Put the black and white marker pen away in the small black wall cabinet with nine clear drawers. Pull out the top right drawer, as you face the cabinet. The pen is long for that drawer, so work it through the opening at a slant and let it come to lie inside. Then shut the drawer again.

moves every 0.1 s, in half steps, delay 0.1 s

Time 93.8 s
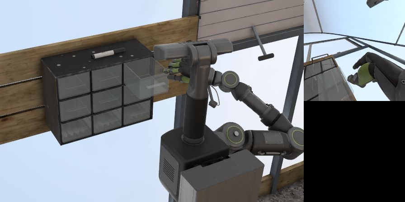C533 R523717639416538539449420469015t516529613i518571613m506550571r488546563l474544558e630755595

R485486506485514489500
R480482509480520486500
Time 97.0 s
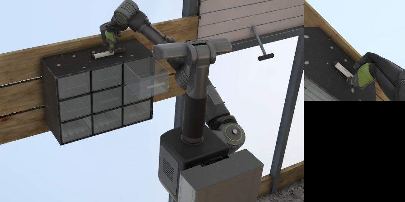C533 R466710672498600504451496587018t516527613i518572613m506550571r488546563l474544558e540708621

R483526488492500494500t500504500i501495500
R487522491493500496500t500504500i500495499
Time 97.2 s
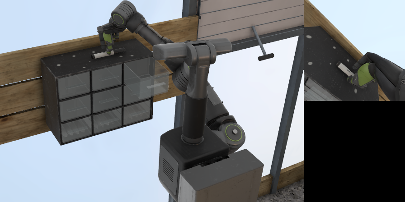C533 R465712671499600502451498587015t516529613i518570613m506550571r488546563l474544558e537708619

R492516494495500497500t500504500i500495500
R497508495t500505500i500498500
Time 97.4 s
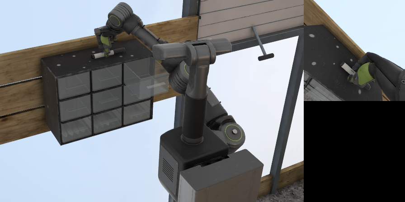C533 R463714671501600499451501587011t516531613i519566613m506550571r488546563l474544558e536709619

R499504496t500505500
R501500498t500505500i501495499
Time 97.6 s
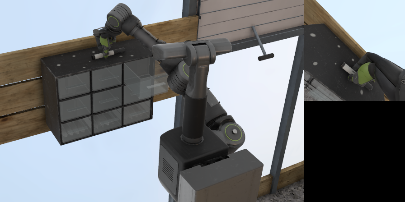C533 R463715670502600499451502587007t516534614i519565613m506550571r488546563l474544558e536709619

Rt500504499
Rt501511496i501489498m500500498r500500498l500500499
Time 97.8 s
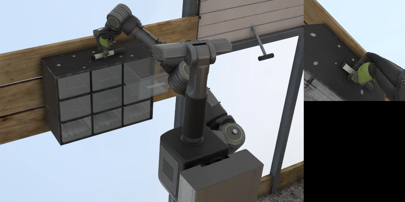C533 R463715670501600499451502587006t516535614i519564612m506550571r488546563l474544558e536709619

Rt502519492i502484495m500500497l501500498
Rt503520491i503482494r500500497
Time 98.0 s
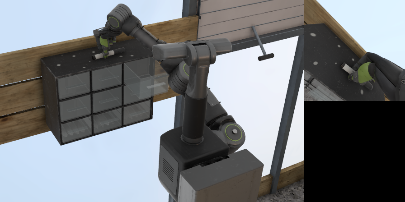C533 R463715671502600499451502587004t516536613i519563612m506550569r488546562l474544557e536709619

Rm500500497l501500498
Rr500500498l500500498
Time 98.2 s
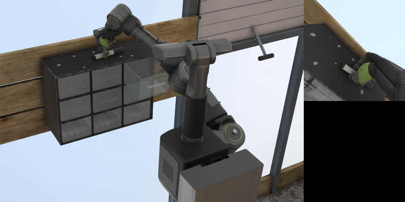C533 R463715671502600499451502587004t515536613i519563612m506550567r488546560l475544556e536709619

Rm500500497r500500498l500500498
Rr500500498l500500498
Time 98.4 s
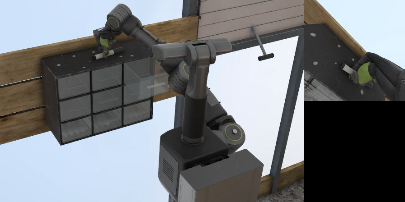C533 R463715671502600499451502587004t515536613i519563612m506550565r488546558l475544553e536709619

hold
R501498496t505520493m500500498r500500498l500500498
R503498495
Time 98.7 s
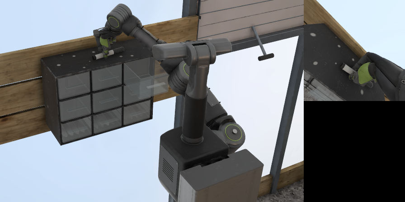C533 R463715670501600499451502587004t515536613i519563612m506550564r488546558l475544553e536709619

hold
Rt505520492m500500498r500501499l500501499
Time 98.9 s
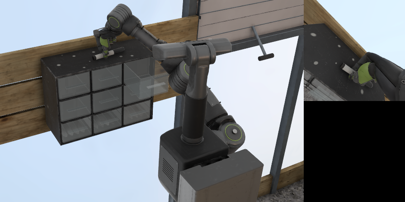C533 R464715670501600499451502587004t516536613i519562612m507550563r488546557l475544552e537709620

hold
hold
